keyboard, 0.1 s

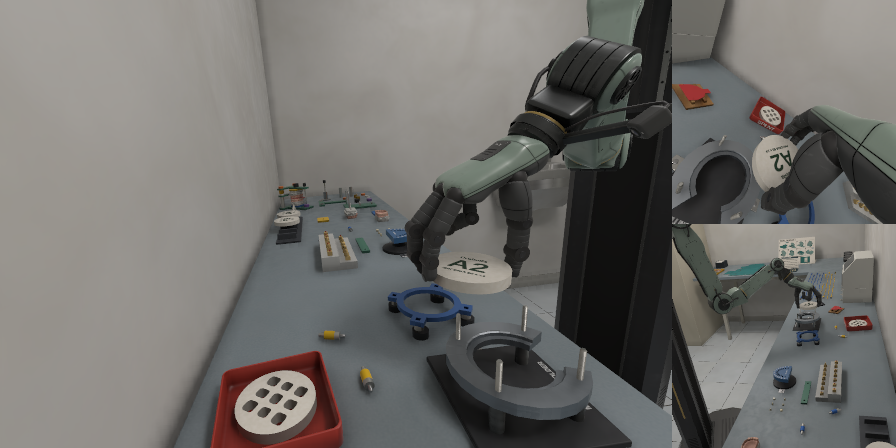R 158 166 378, -10 99 1, -99 -10 -5, 91, tips 19 2 149, 31 112 150, 8 112 150, -13 52 67. Camera 317, -2 25 97, 100 8 0

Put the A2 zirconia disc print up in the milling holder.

> d9 f10 s16 q1 x15
